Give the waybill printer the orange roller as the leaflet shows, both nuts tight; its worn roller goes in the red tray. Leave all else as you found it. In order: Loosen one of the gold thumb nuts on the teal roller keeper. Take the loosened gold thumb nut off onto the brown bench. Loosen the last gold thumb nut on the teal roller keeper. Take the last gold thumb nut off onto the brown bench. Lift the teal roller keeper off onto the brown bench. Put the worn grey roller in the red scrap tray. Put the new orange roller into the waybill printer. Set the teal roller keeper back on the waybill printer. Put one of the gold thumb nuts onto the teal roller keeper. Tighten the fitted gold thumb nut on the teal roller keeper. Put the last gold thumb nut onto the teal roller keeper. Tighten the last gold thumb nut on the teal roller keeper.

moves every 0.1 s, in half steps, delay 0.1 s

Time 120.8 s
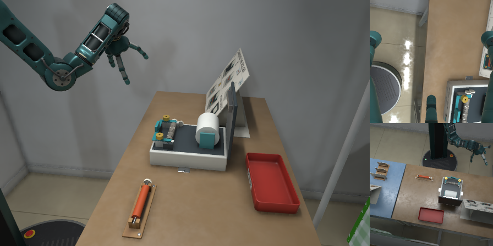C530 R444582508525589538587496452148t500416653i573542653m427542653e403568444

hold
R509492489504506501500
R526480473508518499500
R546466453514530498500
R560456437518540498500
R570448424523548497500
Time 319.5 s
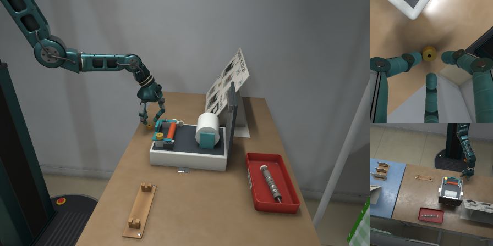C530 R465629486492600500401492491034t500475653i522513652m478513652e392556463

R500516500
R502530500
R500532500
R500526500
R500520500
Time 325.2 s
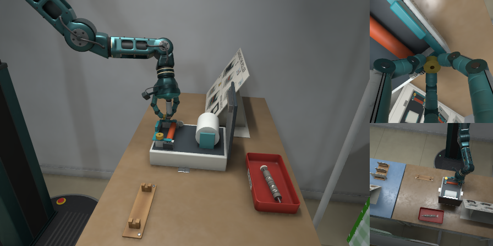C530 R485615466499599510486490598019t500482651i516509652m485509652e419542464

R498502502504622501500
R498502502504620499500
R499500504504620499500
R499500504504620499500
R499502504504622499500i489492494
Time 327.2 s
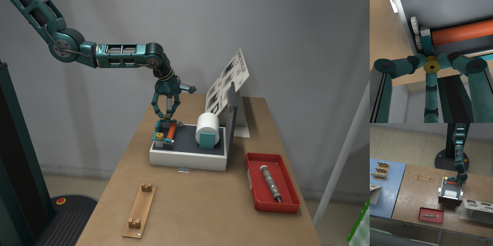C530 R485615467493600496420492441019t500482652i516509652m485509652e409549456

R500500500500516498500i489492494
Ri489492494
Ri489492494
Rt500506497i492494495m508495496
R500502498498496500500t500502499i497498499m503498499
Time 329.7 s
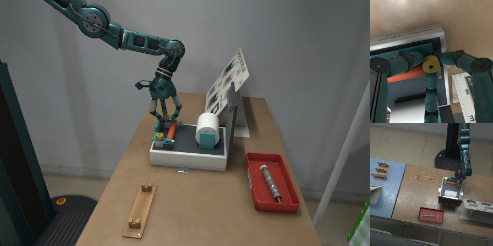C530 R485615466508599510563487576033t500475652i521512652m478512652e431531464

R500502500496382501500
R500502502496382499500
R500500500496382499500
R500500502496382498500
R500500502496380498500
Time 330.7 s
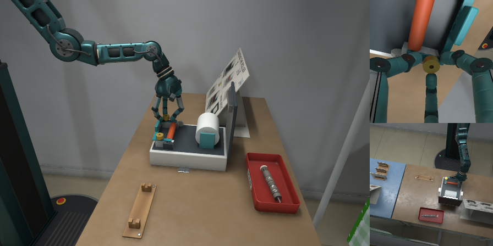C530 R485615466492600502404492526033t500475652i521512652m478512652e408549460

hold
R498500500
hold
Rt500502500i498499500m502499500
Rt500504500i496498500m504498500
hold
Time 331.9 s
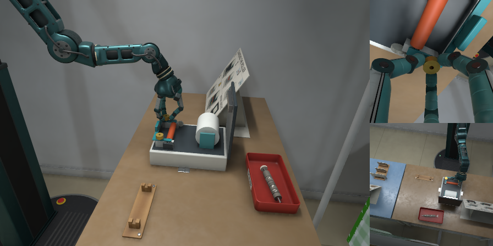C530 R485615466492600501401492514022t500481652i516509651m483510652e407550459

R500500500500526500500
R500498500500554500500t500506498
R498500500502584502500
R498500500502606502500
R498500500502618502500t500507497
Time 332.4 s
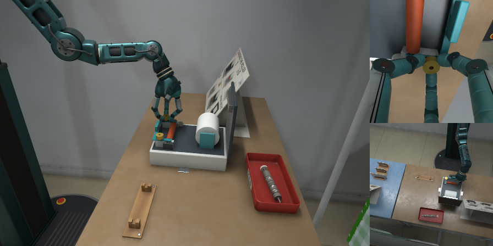C530 R485615466493600506423491563020t500481652i516509651m484509652e411548462

R498500500502622502500t500508497i491495496m510494496
R498500500502622502500t500508496i490494495m511494495
R498498500502622502500
R498500500504620501500
R498500500504620501500
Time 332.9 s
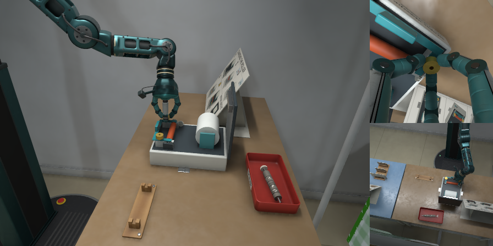C530 R485615466501599511507489599020t500481651i516509651m484509652e422540465

R498498502504620499500
R498498502502622498500
R498498502502620498500
R498498502502620500500
R500498502502620500500
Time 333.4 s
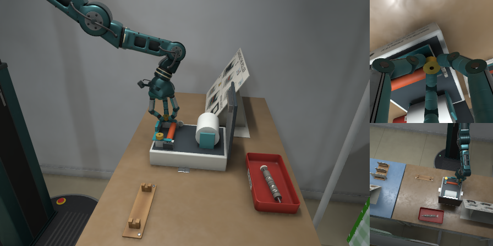C530 R485615466513599505590486541020t500482651i516509652m484509652e432530463

R500498502502620500500
R502498502502622500500
R502498502502620502500
R502498502502620502500
R502500502504620502500
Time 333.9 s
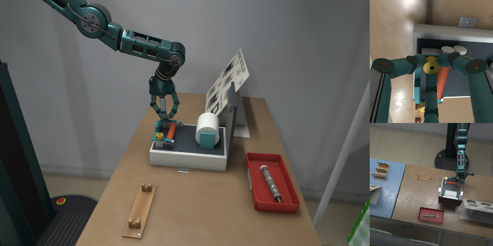C530 R485615466510599492580487441020t500482651i516509652m484509652e432530458

R502498500504620501500
R502498500504622501500
R502500500504622499500
R500500500504622499500
R500498500504620499500
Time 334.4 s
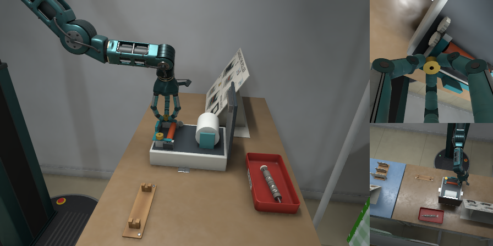C530 R485615466498600490487490401020t500482651i516509652m484509652e420542454

R500498500502616498500
R500498500500598498500
R500498500500576498500
R500498500500544498500
Rt500504499i494496497m507495496
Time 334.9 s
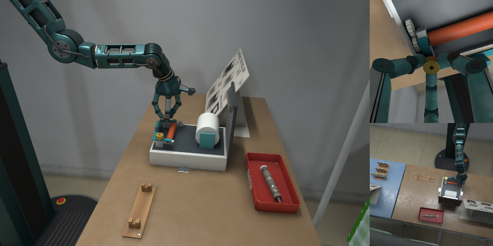C530 R485615466493600496417492444020t500482651i516509652m484509652e409549456

Ri494496497m507495496
Rm507495496
Rt500504498i495497497m505496497
R500500500500496500500t500501499i498499499m502499499
R500500500500488500500t500499500i501500500m499500500
R500498500500466500500m499501500
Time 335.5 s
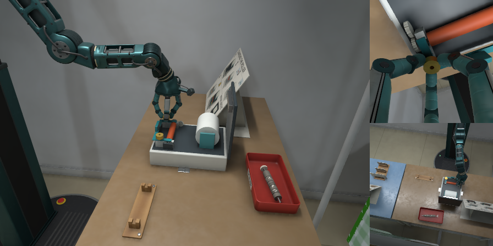C530 R485615466494600496417492444022t500480652i517510652m483510652e408549456

R498498500500438502500t500498500i502501500m499501500
R498498500498410502500t500497500i502501500m498501500
R500498502498392502500t500497500i503501500m497501500
R500498502498384502500
R500500502498380502500t500499500i502501500m498501500
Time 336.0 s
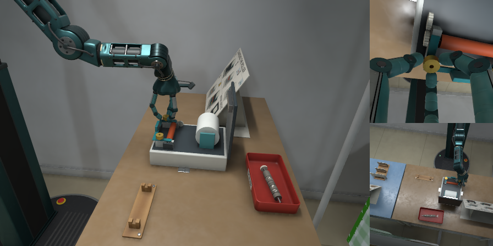C530 R485615467498600491471490405028t500477652i519511652m481511652e414546454

R498500500498380502500t500499500m498501500
R498498500498380500500t500498500i501501500
R498498500498382498500
R498500500496382498500
R500500500496382498500
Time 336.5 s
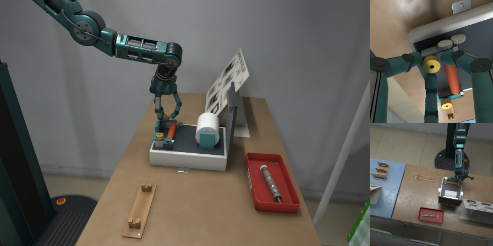C530 R485615466510599492575487435033t500475652i521512652m479512652e430533457

R500498500498380500500
R500498500500380500500
R500498500500380500500
R498500498500382500500
R498500498498382502500
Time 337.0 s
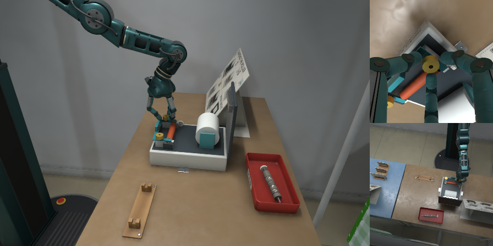C530 R485615466513599505593486533033t500475652i521512652m478512652e433529462

R500500500498382502500
R504500501498380502500
R502500500496380501500
R500500500496382499500
R500500502496382499500
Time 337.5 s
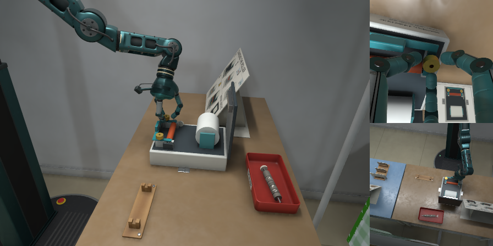C530 R485615466503599512527488595033t500475652i521512652m478512652e427535465

R500500502496380498500
R500500502496382498500
R498502500496382498500
R500502500498380498500
R500502500500384498500
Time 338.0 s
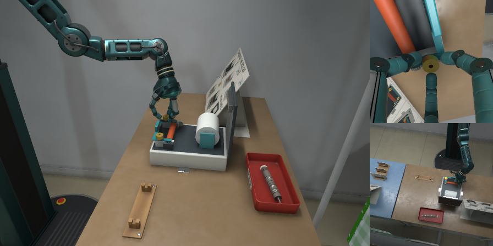C530 R485615466493600506430491571033t500475652i521512652m478512652e414546463

R500502500500404498500
R500502500500426498500
R500502500500458498500
hold
hold
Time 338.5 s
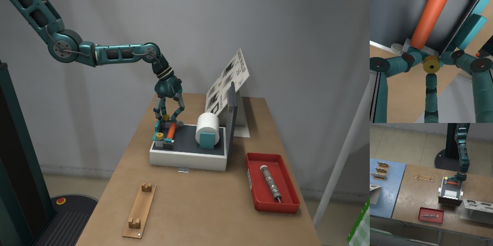C530 R485615466492600501401492514033t500475652i521512652m478512652e407550459

R500500500502500500500
hold
hold
Rt500502500i498499500m502499500
Rt500504500i496498500m504498500
hold
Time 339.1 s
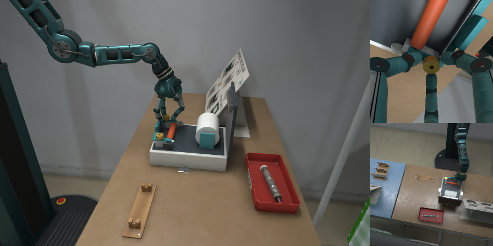C530 R485615466492600502401492514032t500475652i521512652m479512652e407550459

Rt500504500i496498500m504498500
Rt500504500i496498500m504498500
hold
Rt500501500i498499499m502499499
Rt500503498i494496496m506496496
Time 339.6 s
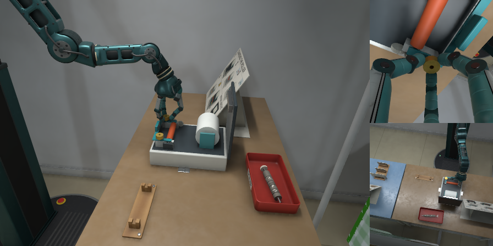C530 R485615466492600502401492514022t500480652i517510653m483510653e407550459

Rt500507496i489494494m511494494
Rt500508496i488493494m512493494
R500498500500504500500m511494495
R500498500500526500500
R500498500500554500500
R498498500500584502500
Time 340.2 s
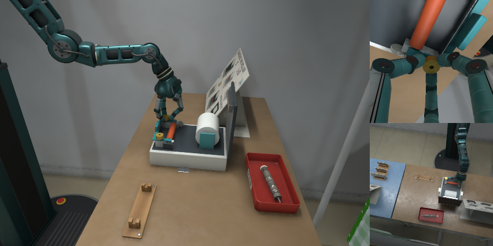C530 R485615467492600502402492520020t500481651i516509652m484509652e407550459

R498498498500606502500
R498500498500618502500
R498500498502622502500
R498498500502622502500
R498498500502622502500
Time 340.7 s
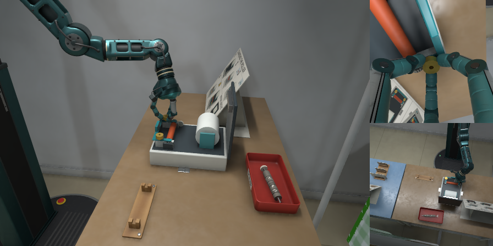C530 R485615466497599510466490593020t500481651i515509652m484509652e419542464

R498498500504620501500
R498498500504620501500
R496498499504620501500
R496498501502620500500
R498498502502620498500
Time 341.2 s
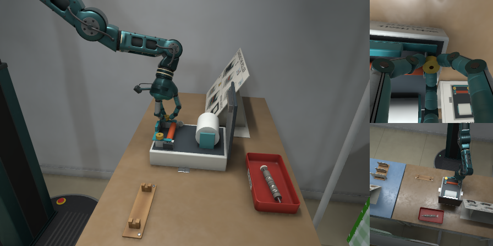C530 R485615466508599511557487581020t500481651i516509652m484509652e429533464

R498498502502620498500
R498498502502622500500
R499498504502622500500
R499498504500620502500
R500498502502620502500
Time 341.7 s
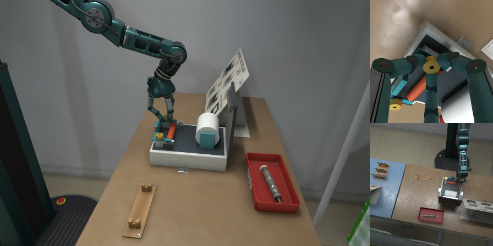C530 R485615466514599497597486479020t500482651i516509652m484509652e434529459

R502498502504620502500
R502498502504622501500
R502498502504620501500
R502498500504620501500
R502498500504620499500
